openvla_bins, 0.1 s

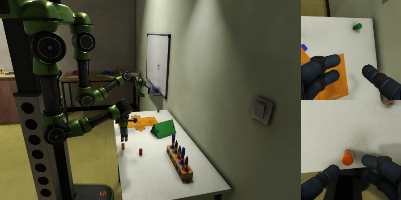R -164 231 1149, -2 94 33, 22 33 -92, 29, tips 0 -24 145, 12 22 146, -12 23 147. L -38 -52 1551, 38 68 63, 91 -38 -14, 29, tips 0 24 145, 12 -22 146, -12 -22 146. Base. Camera 1458, 3 -94 -34

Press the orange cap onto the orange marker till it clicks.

128 129 128 128 128 128 60 128 128 128 128 128 128 128 128 128 128 128 128 128 128 128 59 128 128 128 128 128 128 128 128 128 128 128 128
